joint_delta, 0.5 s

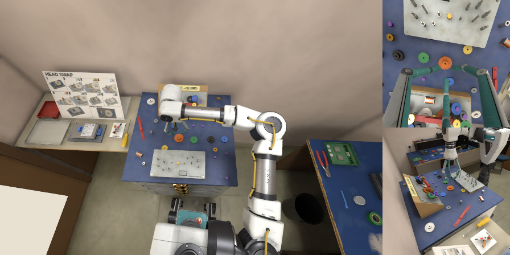R joints 112 7 -92 98 107 -88 17, 512 137 106, 0 0 -100, 28 96 0, 33, tips 0 -23 200, 19 11 200, -20 11 200. Torso joints 292. Base. Camera 115 5 904, 47 6 -88, 13 -99 0

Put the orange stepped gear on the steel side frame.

R450503462523443540513501t500500500i500500500m500500500
